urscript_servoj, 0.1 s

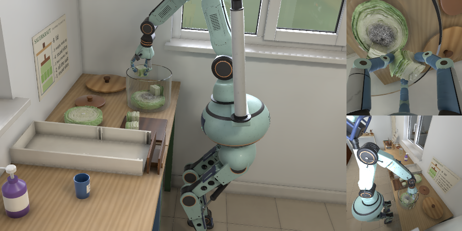R joints 14 5 123 -8 33 38, 385 -129 159, 16 -16 -98, 69 -69 22, 50, tips 0 -30 146, 29 15 146, -32 19 147. Torso joints 244. Base. Camera 80 1771 924, 6 -88 -47, -99 -10 5
servoj([0.2473, 0.0798, 2.1501, -0.1426, 0.5679, 0.6604])
rq_move(165)
set_thumb([0.000, -0.030, 0.146])
set_index([0.029, 0.015, 0.146])
set_middle([-0.032, 0.019, 0.147])
set_torso([0.244])
set_base([0.000, 0.000, 0.0000])

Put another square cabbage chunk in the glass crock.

servoj([0.2404, 0.1688, 2.1956, -0.1885, 0.4330, 0.7172])
rq_move(191)
set_thumb([0.001, -0.021, 0.143])
set_index([0.013, 0.011, 0.142])
set_middle([-0.013, 0.009, 0.141])
